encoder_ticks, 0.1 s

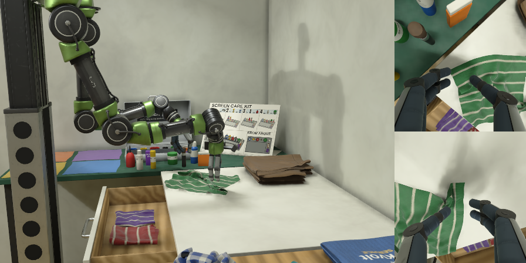R joints -5 15 83 37 -80 116, 582 -108 875, -2 2 -100, -37 -93 -1, 34, tips 0 -26 146, 12 25 147, -12 25 146. L joints 9 -9 114 34 -70 117, 496 230 908, 24 4 -97, 66 -74 13, 34, tips 0 26 145, 12 -25 147, -12 -25 146. Torso joints 699. Base. Camera 297 -1696 1326, 13 98 -17, 99 -14 -2
1990,2221,2989,2468,1137,3371,34,0,-26,146,12,25,147,-12,25,146,2154,1945,3346,2440,1250,3384,34,0,26,145,12,-25,147,-12,-25,146,699,0,0,2048

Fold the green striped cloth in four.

2006,2208,3026,2477,1102,3319,34,0,-26,146,12,25,147,-12,25,146,2121,1958,3311,2369,1294,3517,35,0,26,146,12,-25,146,-12,-26,146,699,0,0,2048
